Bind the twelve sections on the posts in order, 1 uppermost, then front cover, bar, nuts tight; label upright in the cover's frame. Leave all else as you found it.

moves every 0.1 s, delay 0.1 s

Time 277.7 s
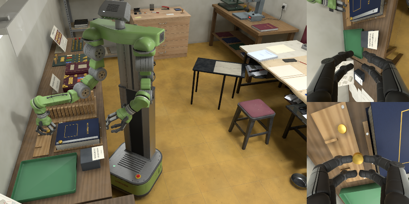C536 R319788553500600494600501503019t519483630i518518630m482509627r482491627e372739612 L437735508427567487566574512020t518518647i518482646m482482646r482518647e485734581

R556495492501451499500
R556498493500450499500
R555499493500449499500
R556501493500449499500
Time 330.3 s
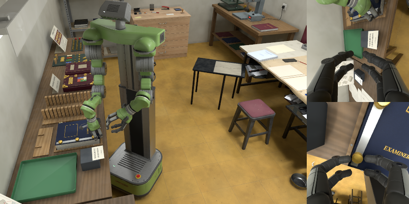C536 R400793550504600503444500583022t519481631i518519631m482519630r482481631e398750623 L437735508427567487566575512020t518518647i518482646m482482646r482518647e485734581

Rt500504496i500490494m500493495r500507495
Rt500510490i500480485m500486488r500515488
R500500501500503500500t500516488i500474480m500479484r500521484
R501500499500517500500i500476484m500485490r500515490
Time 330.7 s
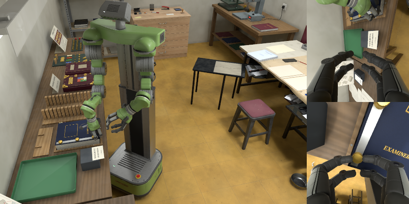C536 R400793550504600503444500583018t519482630i518517629m482509626r482491626e398750623 L437735508427567487566575512020t518518647i518482646m482482646r482518647e485734581

R502500497500533500500t499520489i500473483m500485493r500515492
R502500494500546500500
R501500493500554500500i500472483r500516491
R500501493499558500500t501519489i500471481m500485490r500516489
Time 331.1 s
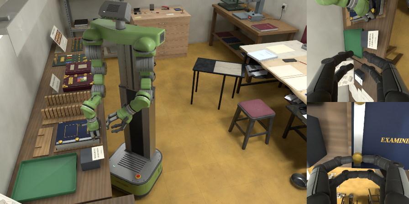C536 R401792548505600501481500598018t517483630i518517630m482506625r482494625e398748622 L437735507427567487566575512020t518518647i518482646m482482646r482518647e485734581

R499501493499558500500
R497501494500559499500
R495501494500559499500
R493502496500559500500
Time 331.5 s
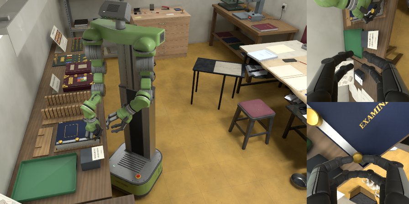C536 R400792545504600497568500573018t518483631i518517631m482506625r482494626e398745622 L437735508427567487566575512020t518518647i518482646m482482646r482518647e485734581

R492501497500559500500t501517488i500472481m500486490r500515489e500498501
R491501499500559500500i500473482m500487491r500514490
R491501501500559500500t500517489r500513491
R491501503499559500500
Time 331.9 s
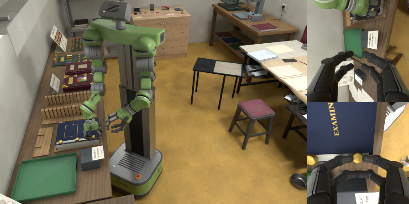C536 R396792543500600495600500499018t519484630i518517631m482506626r482494626e398743622 L437735507427567487566575512020t518518647i518482646m482482646r482518647e485734581

R492501505499559500500t499517489m500486491r500514490
R492501506500559500500
R493502507500559500500
R494502508500559500500
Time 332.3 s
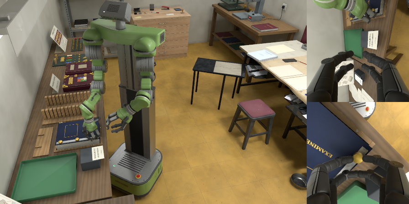C536 R394792545497600496573500432018t517483631i518517631m482506626r482494626e398740623 L437735508427567487566575512020t518518647i518482646m482482646r482518647e485734581

R496501509500559500500
R497501510500559500500e500494504
R499501510500558500500
R502502510500552500500i499473482m500487491r500513491
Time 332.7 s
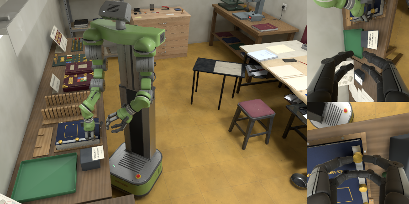C536 R392792548495600500499500400018t517483631i518518631m482506626r482494626e397736624 L437735508427567487566575512020t518518647i518482646m482482646r482518647e485734581

R504502508500543500500i499474483m500488492
R503502505500526501500t502516489i499475484
hold
Ri499474483
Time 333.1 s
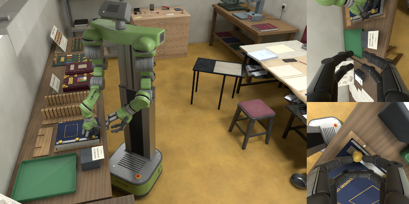C536 R392792550496600502443500418018t518483631i518517631m482506626r482494626e397733626 L437735508427567487566575512020t518518647i518482646m482482646r482518647e485734581

Rt499518487i499473482m500486490r500514489
Rt499515490i499478487m500489492r500511492
Rt500505498i500492497m500496498r500504498
R503502500501498500500t501499500i500500501m500500501r500500501
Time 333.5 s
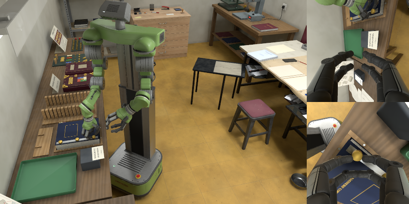C536 R392792551495600502441499419018t518482631i518517630m482506626r482494626e397733626 L437735508427567487566574512020t518518647i518482646m482482646r482518647e485734581

R503502500501495500500t500498500i500501500m500501500r500499500
R502503499500492500500t500497500i500502500m500502500r500498500
R500502499500484500500t500497500i500503500m500502499r500498499
R499500498500475500500t500494501i500506501m500508501r500492501
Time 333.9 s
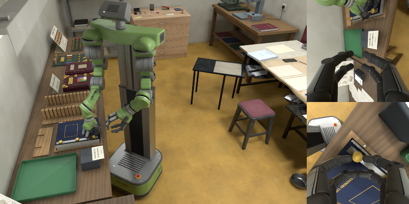C536 R392793550495600502448500415023t519480631i518519630m482507626r482492627e398734626 L437735507427567487566575512020t518518647i518482646m482482646r482518647e485734581

R499499497500469500500t500494500i500508500m500513503r500487503
R499499496500468500500t499498499i500506500m500513503r500488503
R499500498500479500500i500501500m500509503r500491503
R499500500500492500500i500498500m500505502
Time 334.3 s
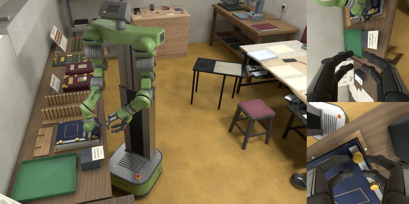C536 R392793549495600501483500401035t519475631i518525631m482518628r482482629e398736625 L437735508427567487566575512020t518518647i518482646m482482646r482518647e485734581

Rt500501500
hold
Rr500499500
R501499500
hold
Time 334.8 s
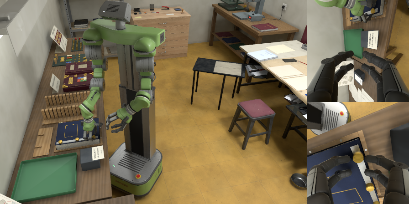C536 R392793548495600501490500400031t518476631i518524631m482523630r482477631e397736625 L437735508427567487566575512020t518518647i518482646m482482646r482518647e485734581

R501499500
hold
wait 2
Rt500506500i500494500m500495500r500506500
Rt500512500i500489500m500489500r500511500
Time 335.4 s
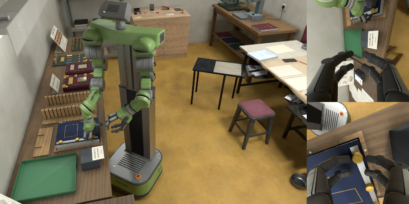C536 R392793548495600501490500400029t518478631i518523631m482522630r482478631e397736625 L437735508427567487566575512020t518518647i518482646m482482646r482518647e485734581

Rt500511500i500488500m500488500r500512500
Rt500499499i500498499m500499499r500501499
Rt500505494i500488491m500492493r500508493
Rt500512490i500478483m500484487r500516487
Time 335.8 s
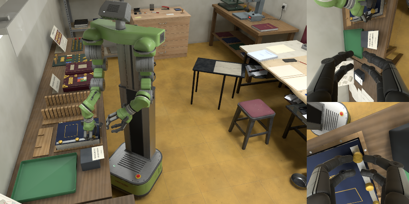C536 R392792548495600500490500400020t518482631i518518632m482514630r482486630e397736625 L437735508427567487566575512020t518518647i518482646m482482646r482518647e485734581

Rt500515490i500476483m500481486r500520486
Rt500516490m500487492r500513492
R500500502500506500500t500520488i500471481m500484492r500516491
R500500504500516500500
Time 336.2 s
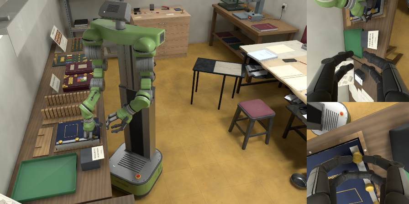C536 R392793548495600501487500401019t519482630i518517630m482506624r482494624e397736624 L437735508427567487566575512020t518518647i518482646m482482646r482518647e485734581

R501500505500526500500
R502501506500534500500e501497503
R501501506500535500500e500498502
R501501506500532500500
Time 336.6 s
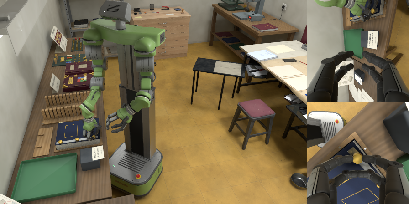C536 R393792549496600502453500412017t519483630i518517631m482505626r482494626e398734625 L438735507427567487565575512020t518518647i518482646m482482646r482518647e485734581

R500502505500523501500
R498502505500512501500
hold
R497502505501501500500
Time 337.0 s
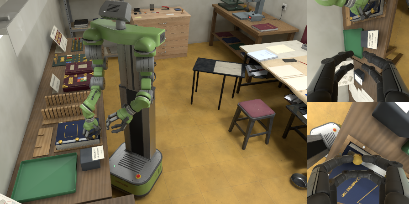C536 R394792550496600503431499427017t519484630i518516631m482505626r482494626e398733625 L438735507427567487565575512020t518518647i518482646m482482646r482518647e485734581

Rt499518489
hold
R496498504501498501500t499510495i500484492m500492495r500509495
R494491504501495501500t500500499i500499500m500499500r500501500
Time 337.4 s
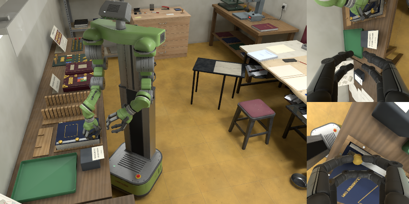C536 R394792550497600503431500428016t519484631i518516631m482505626r482494626e398733625 L438735507427567487565575512020t518518647i518482646m482482646r482518647e485734581

R489485501500486500500t500499499i500501500m500501500r500499500
R482481498499475500500t500499498i500502499m500502500r500498500
R479484494500463500500t500494500i500506499m500510501r500491501
R478488490500454500500t500491501i500510500m500516503r500485503
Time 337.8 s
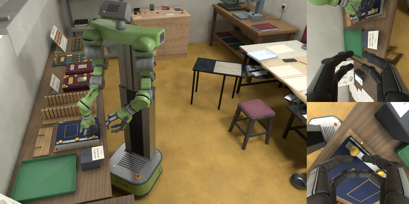C536 R388786549495600502459500409021t519481630i518518631m482509626r482491627e397732624 L437735508427567487566575512020t518518647i518482646m482482646r482518647e485734581

R477492487500449500500t500494501i500507500m500515504r500486503
R477496487500448501500i500504500
R478499488500447501500r500495502
R478499490500447500500t499500500m500502501
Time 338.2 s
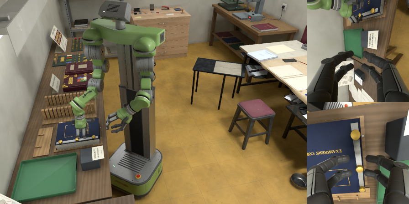C536 R379784544495600499522500402033t519475631i518525631m482523630r482478630e395734620 L437735507427567487566575512020t518518647i518482646m482482646r482518647e485734581

R478499491500446500500
R479499491499446500500
R480500492499447500500m500501500
R480499493499447501500
